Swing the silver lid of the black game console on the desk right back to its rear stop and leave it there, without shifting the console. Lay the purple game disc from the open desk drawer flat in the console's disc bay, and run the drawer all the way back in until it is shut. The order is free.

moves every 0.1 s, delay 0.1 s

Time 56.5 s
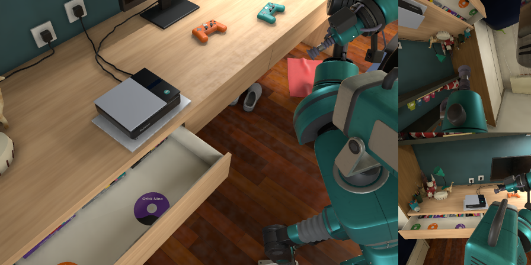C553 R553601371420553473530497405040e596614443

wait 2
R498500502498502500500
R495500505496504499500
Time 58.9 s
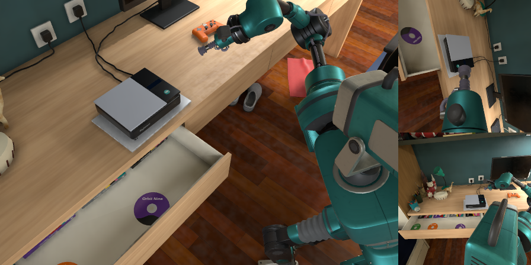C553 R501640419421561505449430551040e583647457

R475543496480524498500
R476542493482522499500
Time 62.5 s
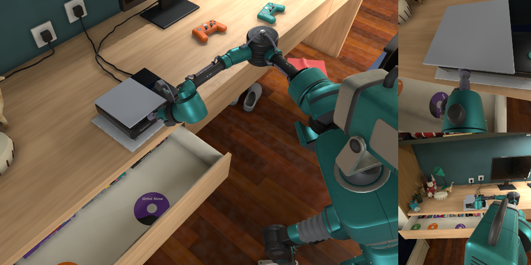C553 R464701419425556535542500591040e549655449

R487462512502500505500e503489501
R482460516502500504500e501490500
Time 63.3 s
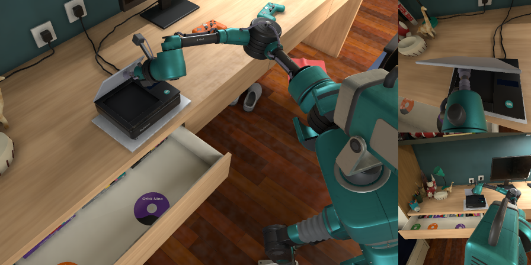C553 R446670435421549536542500591040e547648447

R467488531500500502500
R470495528
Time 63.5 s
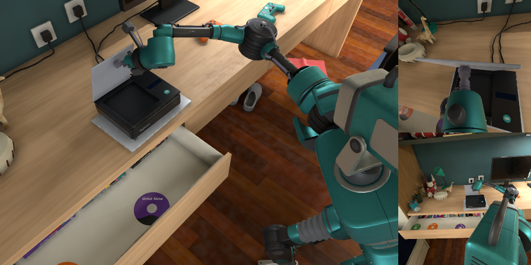C553 R439666442421549537542500591040e543647444

R475499524501500501500
R482502517501500501500
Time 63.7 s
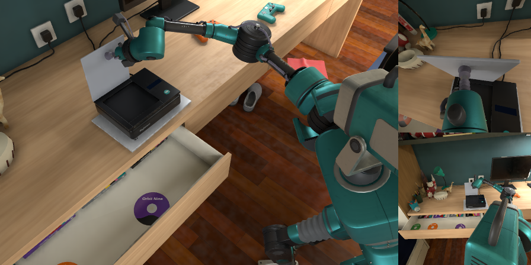C553 R432665448420548537542500591040e538647441

R488503511
R493502506
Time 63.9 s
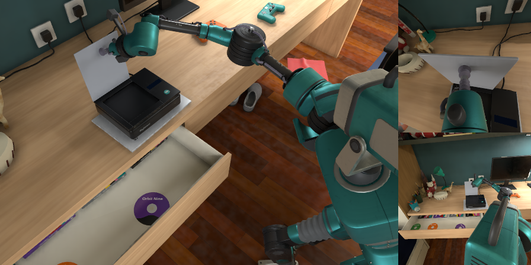C553 R428665452420548537542500591040e534647438

R496501504
R498501502
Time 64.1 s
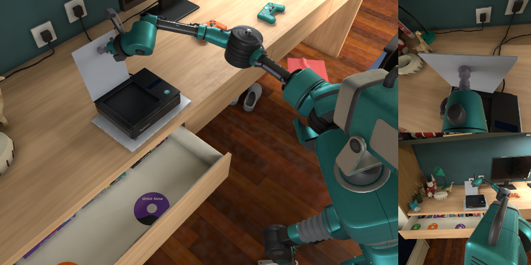C553 R426665454420547537542500591040e533648437

hold
hold
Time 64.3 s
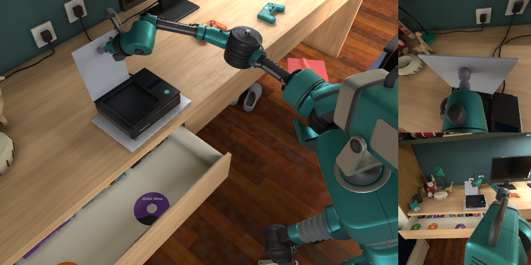C553 R426665454420547537542500591040e533648437

R504504494500497499500
R510507485500494498500
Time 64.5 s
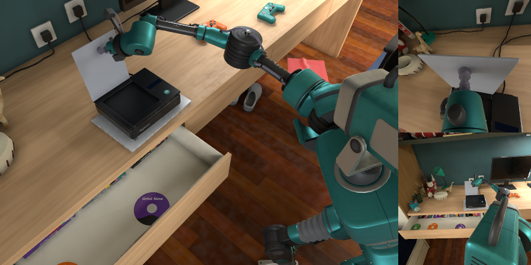C553 R426665454420547536541500591040e533648437

R516512474500491496500
R521514465500488494500
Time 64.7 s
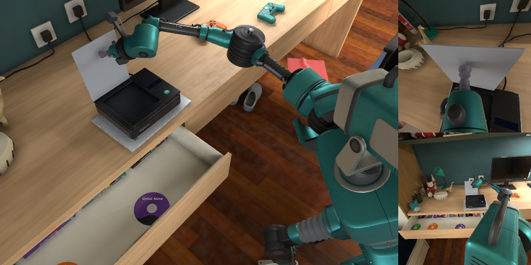C553 R429667450419549532536499593040e535649439

R527517457500485493500e520501515
R530520452500483492500e520501514
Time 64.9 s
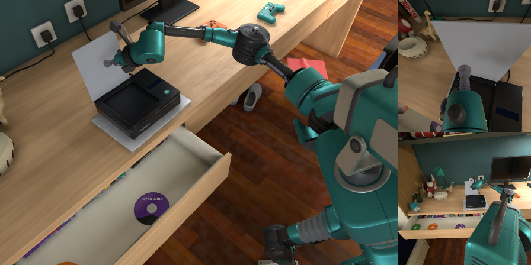C553 R434671441418552524527497596040e539649442

R532521449500482492500e517503511
R532521448500481492500
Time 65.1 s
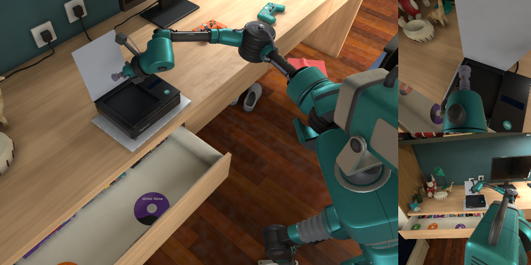C553 R441675430419557514514496599040e544649445

R532521448500481491500
R532521448500481491500
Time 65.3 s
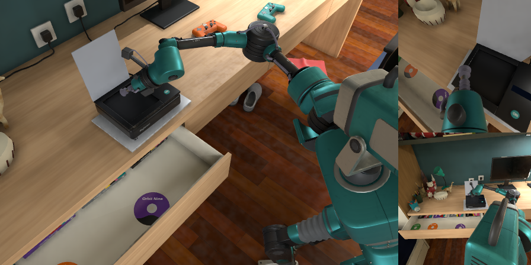C553 R448679419421561503500495600040e547651447

R532521449500481491500
R532522449500481491500
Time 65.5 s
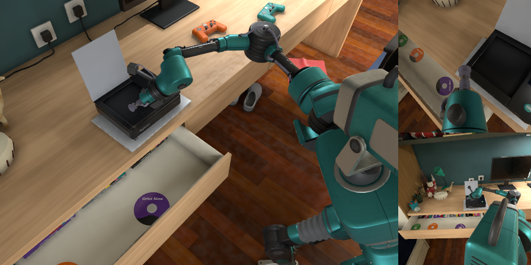C553 R455684408426566492485495599040e548652448

R530527450501480490500
R528533453503479488500e487502493
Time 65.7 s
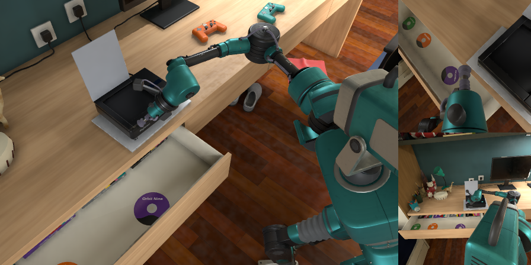C553 R462689397432571483471496596040e548653448

R523540460506479487500
R518544467509478486500
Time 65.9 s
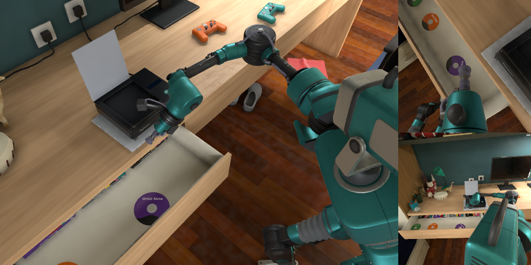C553 R466695389439576476460496591040e546653447

R512548475510478485500
R507550482511479485500
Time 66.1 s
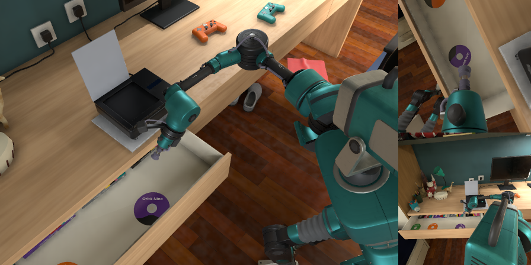C553 R471707380456585473441495581040e541655444

R503551488513480486500
R501550491514481487500
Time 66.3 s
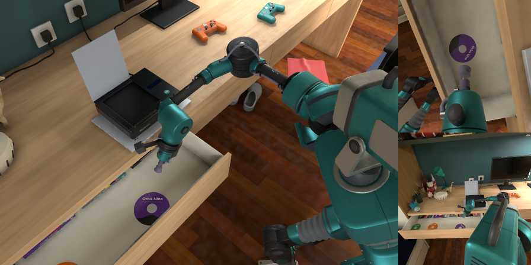C553 R472718377470592475429496570040e535659439

R501546493512483488500
R501539494510486490500e480513473
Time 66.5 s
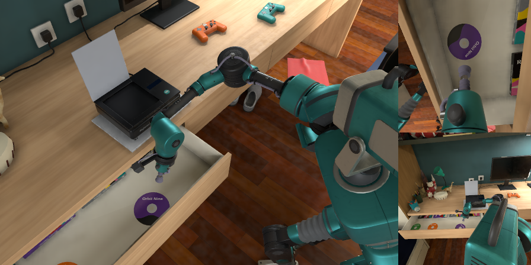C553 R472729375482597481419497559040e529662433

R501529496508489493500
R500520497506493495500
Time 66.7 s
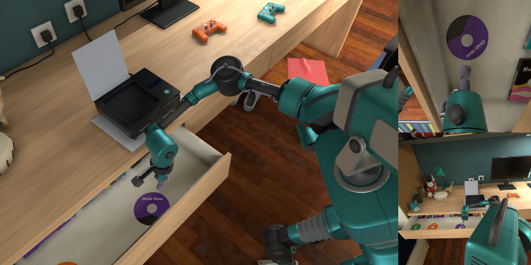C553 R473737374491599487413499550040e524666427

R500511499503496497500
R500504500
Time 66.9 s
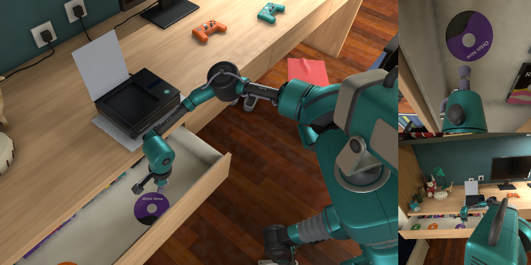C553 R473741374495599490411500546040e522668423

R500501500
hold
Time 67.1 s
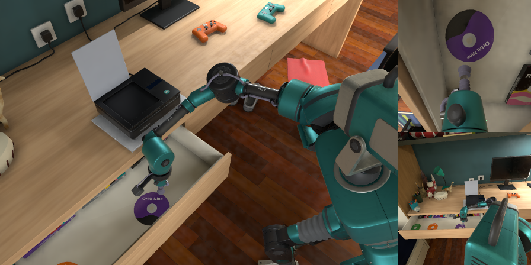C553 R473742374495599490411500545040e521668422

hold
R500509499502500499500
R500519498505500498500
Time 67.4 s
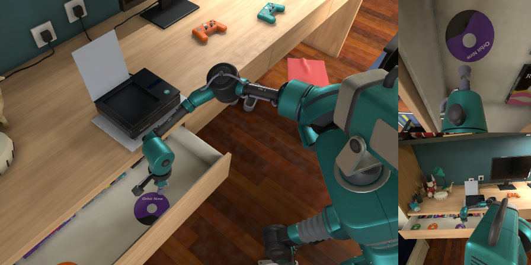C553 R473742374495599490411500545040e521668422

R501528497506500497500
R502532498506500497460
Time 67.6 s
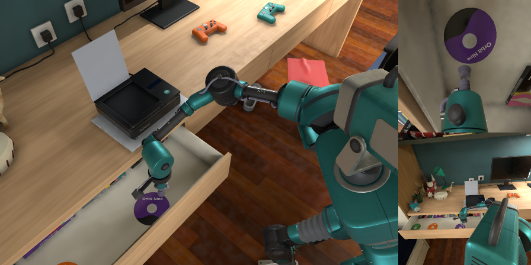C553 R473746373497600494411500545040e520670419

R501528499504500498500
R500521499
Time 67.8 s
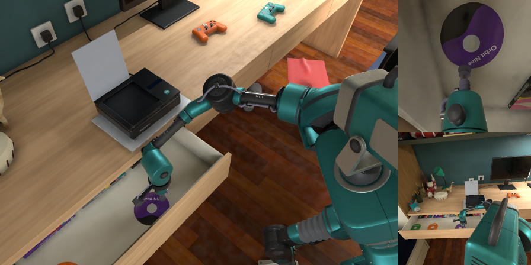C553 R473753373500600498411500545040e519674415

R500514499
R500509500
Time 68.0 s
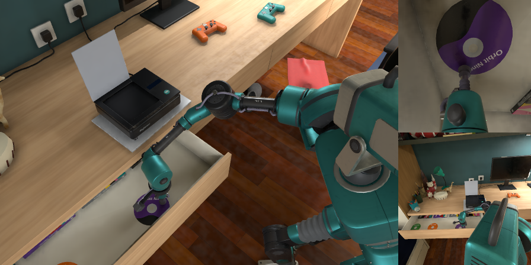C553 R473758373500600500411501545000e518677412

hold
hold
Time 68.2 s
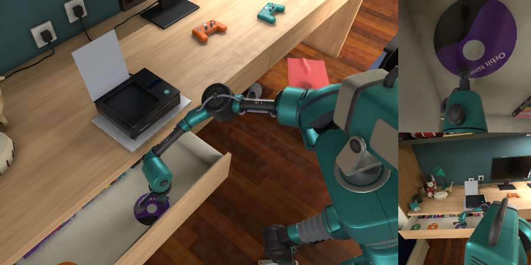C553 R473760372500600500411500545000e518678412

R501495501
R501486501
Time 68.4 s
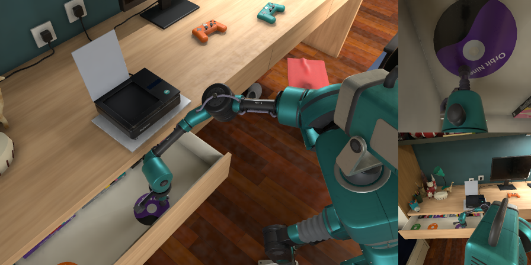C553 R473760372500600500411500545000e519678412

R501473502498501501500
R502462503496502502500
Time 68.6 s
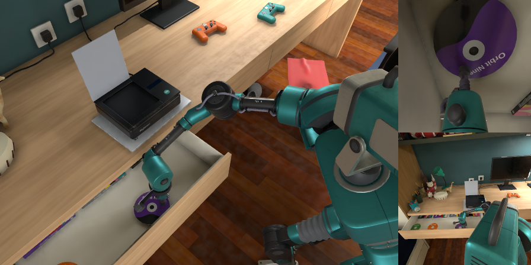C553 R473757373500600500411500545000e519676413

R503450505494503503500
R504442506492503504500e514469531
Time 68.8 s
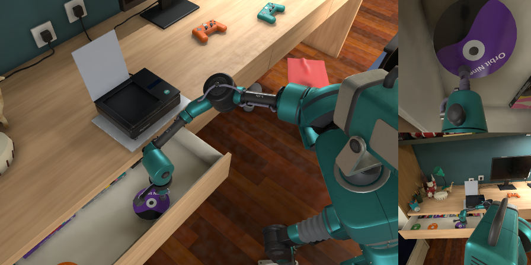C553 R474749373498600497411500546000e520672418

R506438505490504505500
R507436505490506506500
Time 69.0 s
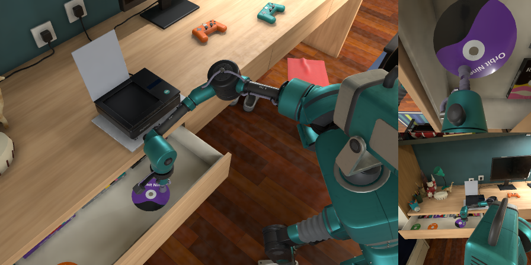C553 R475736375494599491413499549000e523665425

R507436507489506506500
R505437510489506506500
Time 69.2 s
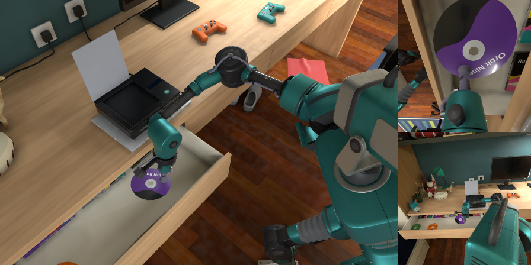C553 R476722376489598484415499553000e528659432

R500442521491508505500
R494449533494510503500
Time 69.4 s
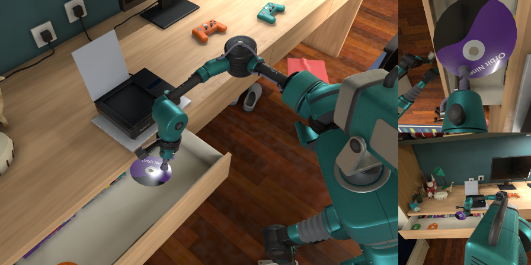C553 R477708378483596476417499556000e534655438

R487465546498510500500e518488513
R482480555501510498500
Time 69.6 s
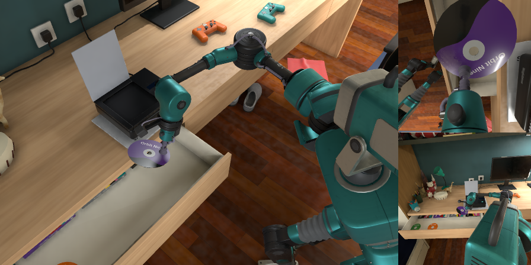C553 R476696385478594473422500563000e539653443

R478491559504511496500
R477498560505511495500
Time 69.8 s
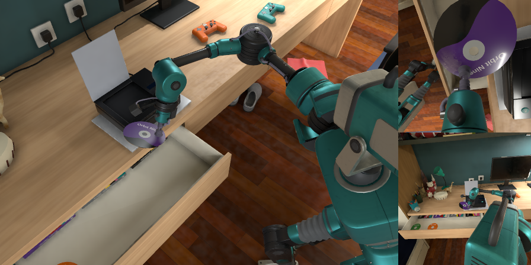C553 R472692397478594475427501568000e542651444

R476501560506510495500
R477502559506510495500
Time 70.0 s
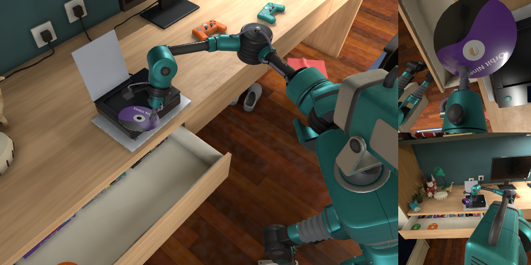C553 R467691410480596480433502574000e542651444

R479505553506509494500
R482510544507507493500
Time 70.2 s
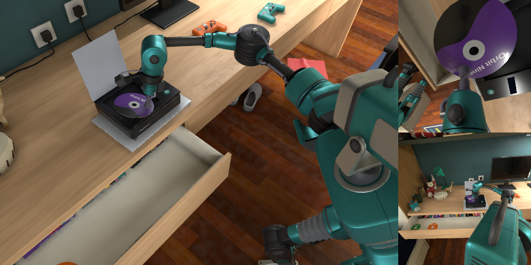C553 R462691423483597485439502579000e539651442

R488516528507504493500
R494518514507502494500
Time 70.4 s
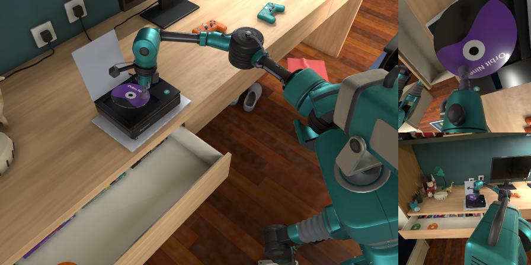C553 R458693433487599489443502582000e534651438

R498513505505501496500
R499507501
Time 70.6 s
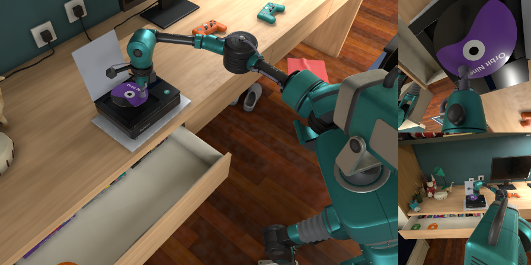C553 R457697437492600494445500583000e530652435

R500503500501500499500
hold
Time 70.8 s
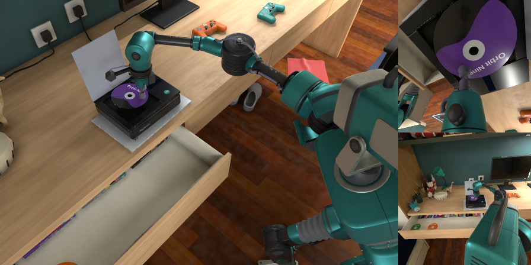C553 R457698437493600496445500584000e530652434

hold
hold
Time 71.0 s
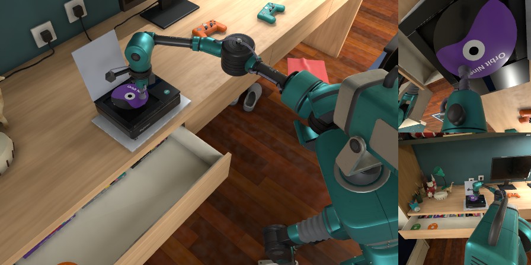C553 R457699437494600497445500584000e529652434

R500506500501500498500
R500512500502500496500
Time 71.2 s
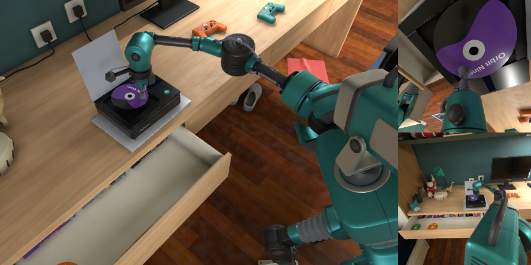C553 R457699437494600497445500584000e529652434

R500513500503500496500
R500511500502500497500
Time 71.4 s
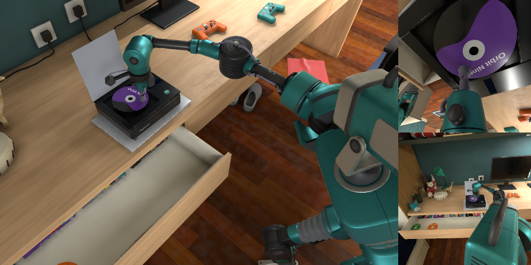C553 R457702437498600499445500584000e528653432

R500508499
R500506500
